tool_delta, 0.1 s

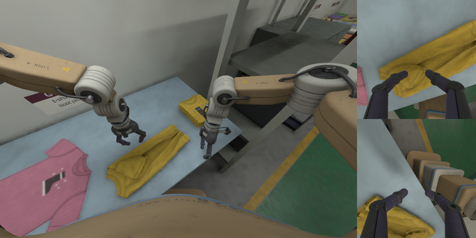R 118 532 222, -9 96 -28, 6 -27 -96, 37, tips 0 -27 146, 0 26 147. L -200 488 248, 0 100 0, 97 0 25, 36, tips 0 27 146, 0 -26 146. Base. Head 0 52. Camera 620, 0 79 61, 100 0 0

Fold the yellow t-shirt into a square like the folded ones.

R501500500500500500501t500499500i500500500 L500501500500500500499t500501500i500500500 B498506439
